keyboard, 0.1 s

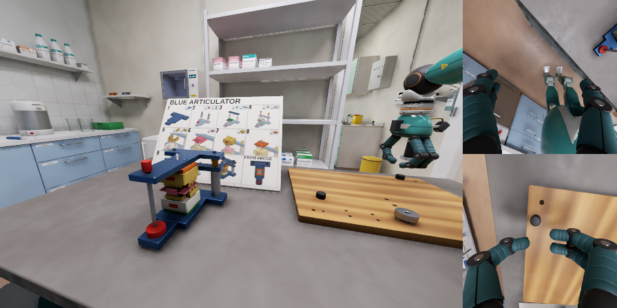R 498 148 435, -1 100 0, -10 0 -100, 28, tips 0 -23 130, 12 22 130, -12 22 130. L -326 -24 79, 0 100 0, 91 0 41, 126, tips 0 75 145, 12 -74 147, -12 -74 147. Base. Head -24 14. Camera 207, 0 25 97, 100 0 0

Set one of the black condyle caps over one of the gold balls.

R> d5 f6 w2
